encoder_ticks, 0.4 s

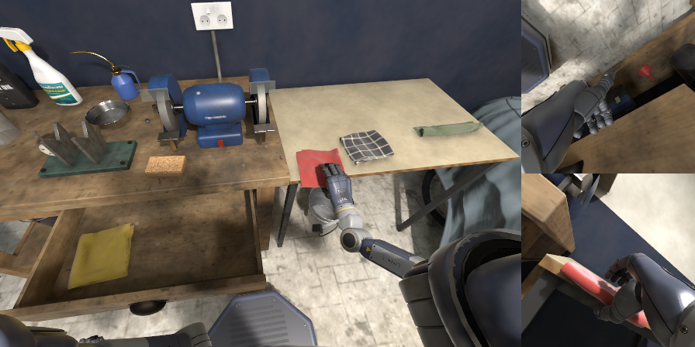R joints 94 48 -137 87 -102 -48 149, 501 -291 801, 85 1 -53, 53 0 85, 53, tips 16 12 124, 21 80 125, 4 81 125, -13 81 122, -27 82 111. L joints 79 -12 35 86 57 -98 67, 157 434 714, 100 9 1, -1 0 100, 0, tips 64 -96 80, 20 -33 103, 5 -36 101, -8 -31 95, -22 -29 72. Torso joints 546. Base. Head -8 53. Camera 105 -11 1399, 59 -8 -80, -14 -99 0
3118,2594,491,3034,887,1496,3740,53,16,12,124,21,80,125,4,81,125,-13,81,122,-27,82,111,2947,1912,2451,3031,2692,938,2812,0,64,-96,80,20,-33,103,5,-36,101,-8,-31,95,-22,-29,72,546,0,0,2048,1957,2652

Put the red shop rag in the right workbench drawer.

3132,2606,489,3062,897,1505,3726,40,15,18,124,21,72,125,4,73,125,-13,73,122,-28,90,109,2947,1912,2451,3031,2692,938,2812,0,64,-96,80,20,-33,103,5,-35,101,-8,-31,95,-22,-29,72,546,0,0,2048,1957,2652
